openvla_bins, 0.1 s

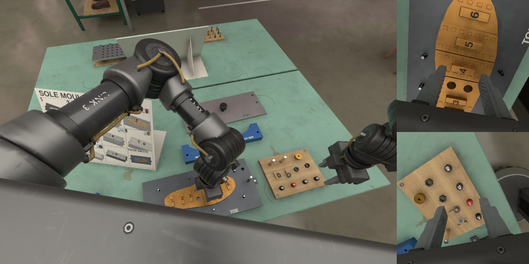R 418 135 584, 0 52 85, -6 85 -52, 48. L 34 199 631, 0 52 85, 25 83 -51, 48. Base. Head 9 59. Camera 1516, 0 -52 -85

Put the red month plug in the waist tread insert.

128 128 128 128 128 128 112 128 128 128 128 128 128 112 128 128 128 128 128
